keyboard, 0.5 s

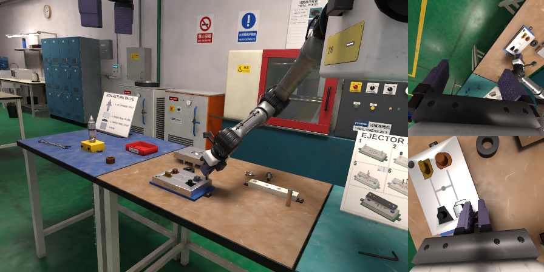R 28 366 917, -40 81 42, 72 0 69, 11. L -194 -83 536, -3 100 5, 24 -4 97, 94. Base. Camera 439, 1 24 97, 100 -6 0

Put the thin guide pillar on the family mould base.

R> f10 x11
